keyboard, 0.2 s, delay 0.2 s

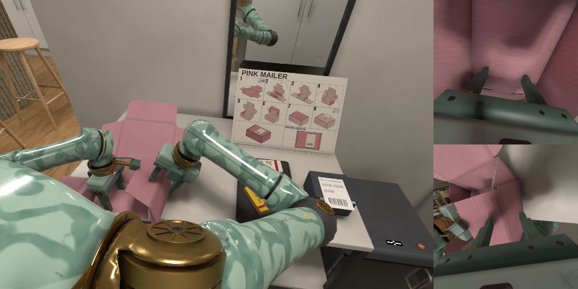R -130 499 438, -52 85 6, 85 52 -10, 55. L -288 582 449, 0 100 0, -13 0 -99, 70. Base. Camera 597, 3 63 78, 100 -5 0

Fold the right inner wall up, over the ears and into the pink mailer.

R> d1 f1 x1
